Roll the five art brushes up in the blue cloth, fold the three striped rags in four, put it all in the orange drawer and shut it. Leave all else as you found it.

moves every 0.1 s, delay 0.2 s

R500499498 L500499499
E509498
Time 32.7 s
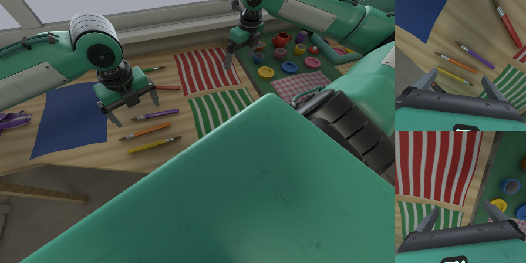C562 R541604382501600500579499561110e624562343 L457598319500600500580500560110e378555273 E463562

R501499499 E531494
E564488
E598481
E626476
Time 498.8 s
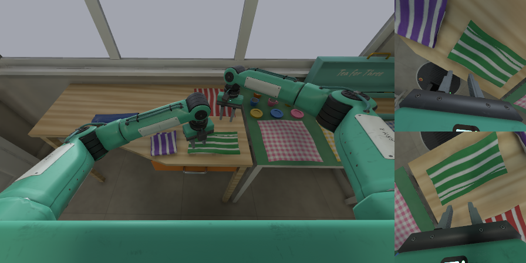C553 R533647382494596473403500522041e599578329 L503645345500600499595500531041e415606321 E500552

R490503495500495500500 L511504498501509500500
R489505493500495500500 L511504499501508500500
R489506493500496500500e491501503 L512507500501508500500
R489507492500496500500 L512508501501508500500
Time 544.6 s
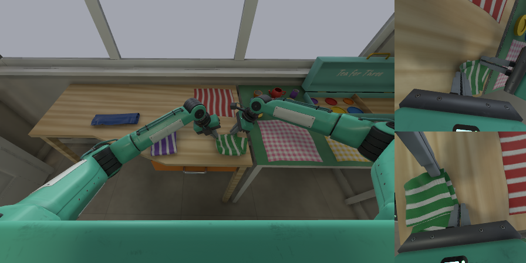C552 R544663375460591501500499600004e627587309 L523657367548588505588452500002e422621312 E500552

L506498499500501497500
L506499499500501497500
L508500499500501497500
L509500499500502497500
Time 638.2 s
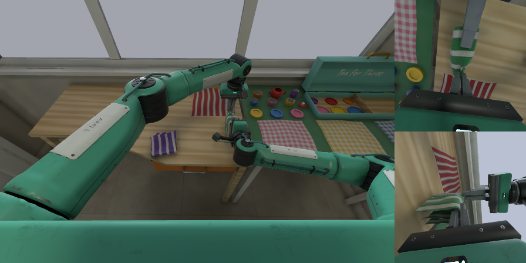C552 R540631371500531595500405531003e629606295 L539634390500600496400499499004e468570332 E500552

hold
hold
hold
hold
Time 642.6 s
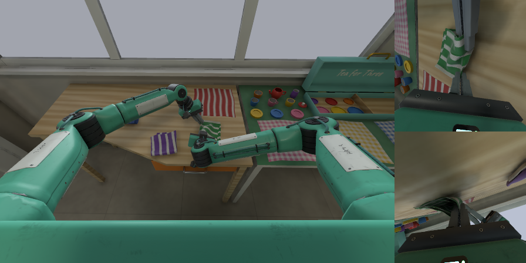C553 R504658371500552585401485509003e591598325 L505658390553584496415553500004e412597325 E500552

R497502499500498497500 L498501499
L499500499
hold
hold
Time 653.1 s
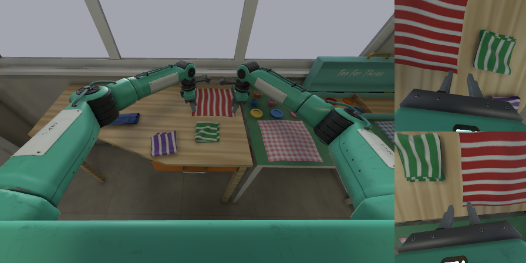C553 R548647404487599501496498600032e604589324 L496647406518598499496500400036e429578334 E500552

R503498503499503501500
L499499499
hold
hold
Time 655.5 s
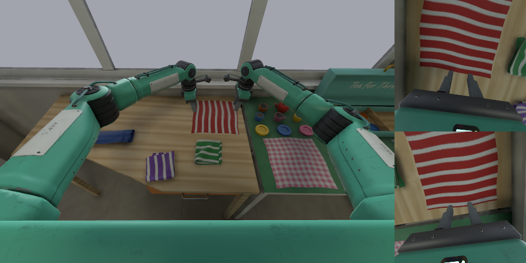C553 R551647406486599500502500600036e603589324 L497647406518598500497500400036e429578334 E500552

hold
R500502499 L500502499
R501505498 L501505500
R502509498500501501500 L502509501500501500500
R503511499 L502511502
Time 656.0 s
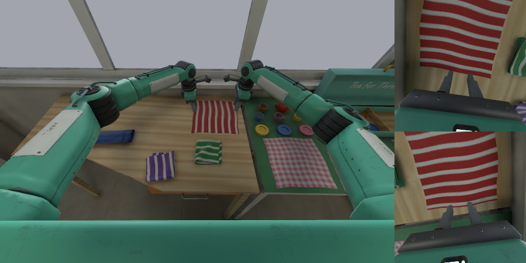C553 R551649405486599500502500600036e603589324 L497649406518598500497500400036e430579334 E500552

R503512499500501501500 L502512502
R502513499500501501500 L502513502
R502513499500501502500 L502513502500501500500
R502513499 L501513501
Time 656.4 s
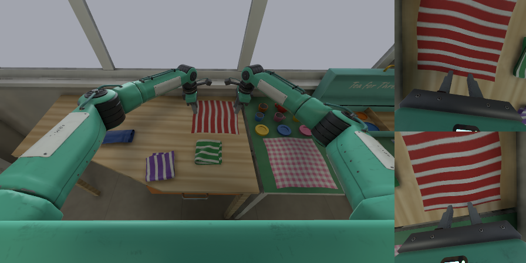C553 R552654406484599500504500600036e603592323 L498653408517598499497500400036e434582334 E500552

R502511499 L500511501
R501510498501501500500 L500511500
R500509498 L500509499
R500508499 L499508498
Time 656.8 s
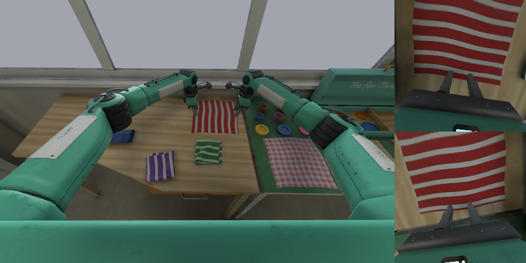C553 R553659405483599501505500600036e603594322 L499659408517598499495500400036e438584333 E500552

R499506500 L499506499
R499504499 L499505499
hold
hold
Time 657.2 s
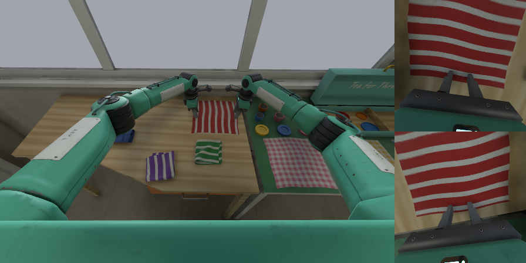C553 R553663405483598501505500600036e602596321 L499663409517598499496500400036e439586333 E500552

R499499499
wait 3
R500499499 L500499498
R500501499 L500501498
R499502499 L499503498
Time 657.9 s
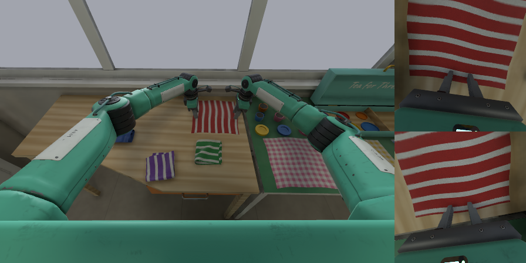C553 R553663406483598501505500600036e602596321 L499662409517598499496500400036e439586333 E500552

R499503498 L499503499
R499503498 L499503499
R500503499 L499504498
R499502500
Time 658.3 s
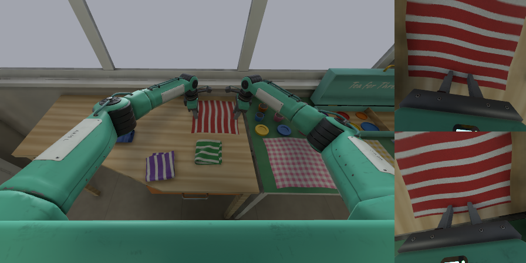C553 R553664405483598501505500600036e602597321 L499663409517598499496500400036e440587333 E500552

hold
hold
R500502499500500500490 L499504498500500500490
L499503498500500500490
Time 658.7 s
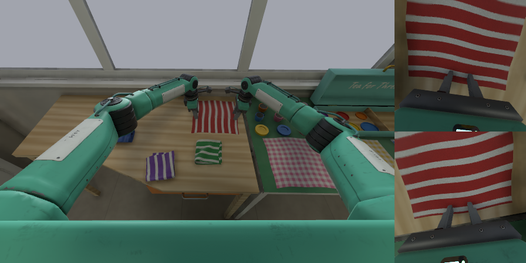C552 R553664406483598501505500600036e601597322 L499663409517598499496500400036e441587333 E500552

hold
hold
R500503499500500500490 L498503499500500500492
R500503499500500500490
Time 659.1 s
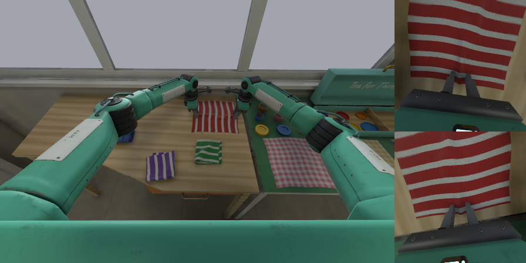C552 R553664406483598501505500600026e601597322 L499663409517598499496500400026e441587333 E500552

hold
hold
R500503499500499500493 L499503498500500500491
hold
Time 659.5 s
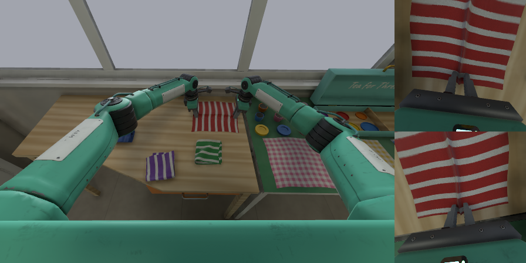C552 R553664406483598501505500600017e601597322 L499663409517598499495500400018e441587333 E500552

hold
R500503499500500500497
hold
R499503498500500500504
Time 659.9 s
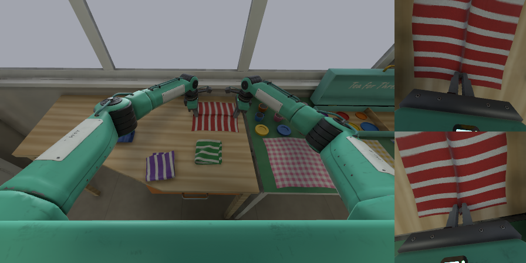C552 R553664406482598501504500600006e601597322 L499663409517598499495500400009e441587333 E500552

R500503498500500500495 L499504499500500500495
R500503499
L499503498
hold
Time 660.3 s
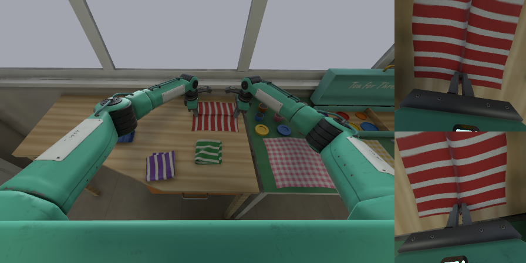C552 R553664406482598501504500600002e601597322 L499663409517598500495500400003e441587333 E500552

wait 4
L498504498
hold
L498503498
hold
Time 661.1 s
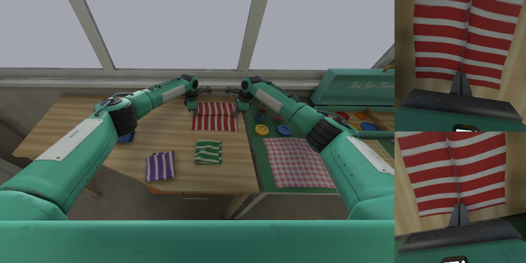C552 R553664406482598501504500600002e601597322 L499663409517598500495500400003e440587333 E500552

hold
L499504498
hold
hold
L498503498
hold
hold
hold
L499504498
hold
hold
hold
L498503498
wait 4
L499504498
hold
hold
hold
L499503498
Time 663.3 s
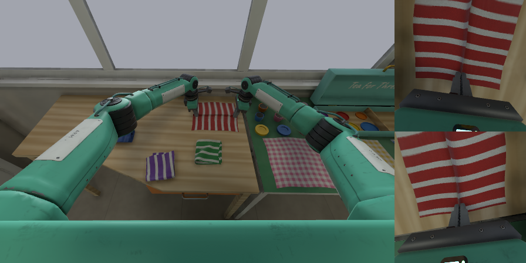C552 R553664406482598501504500600002e601597322 L499663409517599500495500400003e440587333 E500552

hold
hold
hold
hold
hold
hold
hold
L499504498
hold
hold
L499503498
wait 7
R500500499 L499501498
R500497499 L499498498
R500492499 L498493499
R499488498 L498488499
R499485498 L499485498
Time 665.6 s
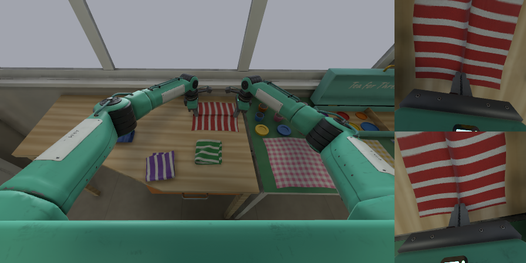C553 R553664406482598501505500600002e602596321 L499663409517599499495500400003e439587333 E500552

R500485498 L499485498
R500486499 L499486499
R499488499 L499488499
R499490500 L499491499
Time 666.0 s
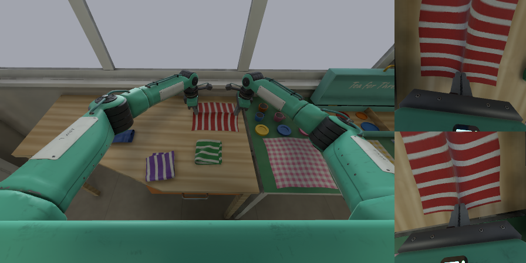C553 R553658405482598501504500600002e603595322 L499657409517598499495500400003e437584333 E500552

R499493499 L499494498
L499496498
hold
R500499499 L499499499
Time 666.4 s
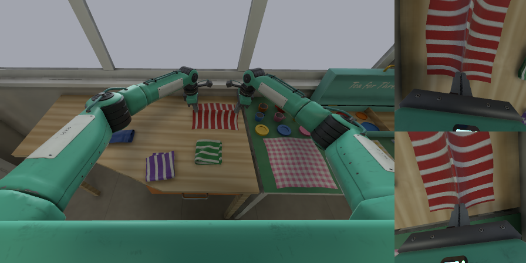C553 R553655406482598501504500600002e604594322 L499655408517598499495500400003e436583334 E500552

hold
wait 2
R499493498 L499493498
R500486498 L499487498
R500480498 L498480498
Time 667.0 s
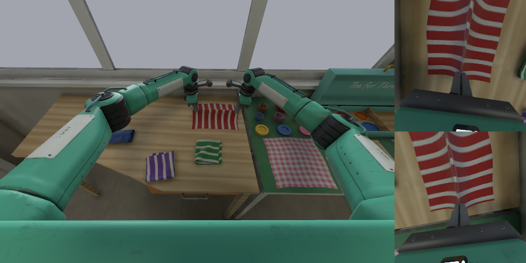C553 R553655405482598501504500600002e604593322 L499654408517598499495500400003e436583334 E500552

R499477498 L498477497
R499474498 L498474497
R500472497 L499473497e497486503
R500472496 L499472496e496484503
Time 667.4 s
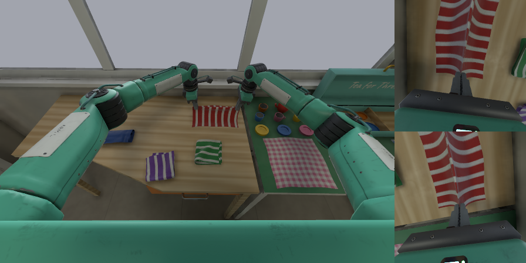C553 R553646405482598501504500600002e606590322 L498645408517598499495500400003e432579334 E500552

R499472496 L499472496
R499473496 L499474495
R499477496 L499476495
R499480496 L499480495
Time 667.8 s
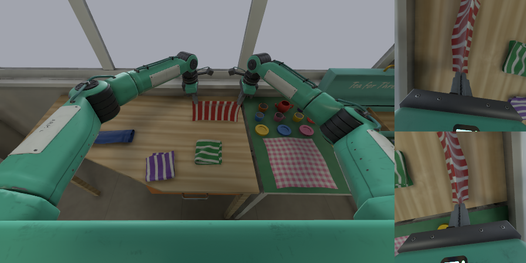C553 R553636404482598501504500600002e608586322 L499635407517598500496500400003e429573335 E500552

R499483495e501491503 L498483495
R499487492 L498488492500499500500
R499490490500499500500 L499490488
R499492486 L498491484
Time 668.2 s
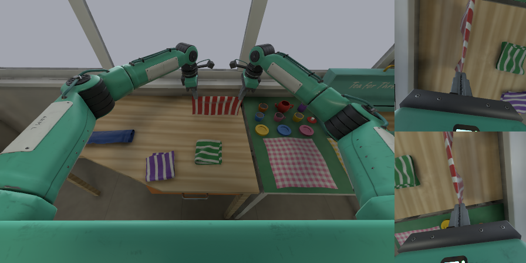C553 R553628402482598501504500600002e610583322 L498627405517598500496500400003e426570336 E500552

R498492482 L497491480500499500500
R498493478499499500500 L497492476
R497493476 L497493474500499500500e483498497
R498494476500499500500 L497494474499499500500e485498497
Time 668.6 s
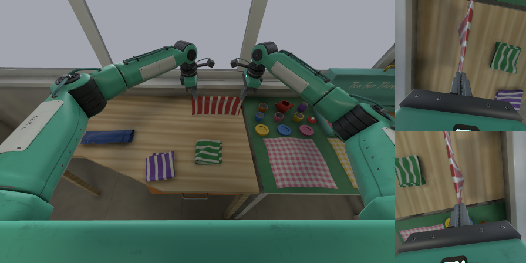C553 R552625397482598501503499600002e614583320 L498625399517598500497501400003e419569334 E500552

R498494477500498500500 L498494475499499500500e487499497
R498495479 L498495477e488499497
R498496482 L498496480500499500500
R498497487 L498497485
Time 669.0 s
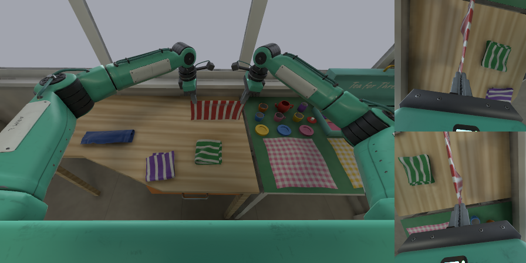C553 R552623387482598500501500600002e620584316 L497622388517598500499500400003e412568333 E500552

R499497491 L499498490
hold
R499499497 L499499498
hold
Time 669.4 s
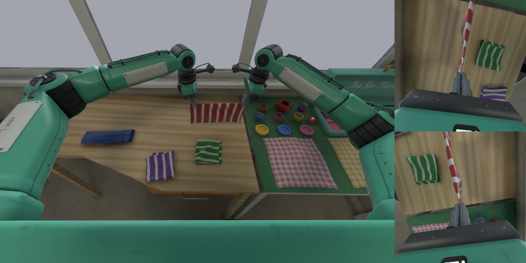C553 R552622383482598500501500600002e622584315 L497621384517598500499500400003e410568332 E500552

hold
R500499499
B499500500
B492500500
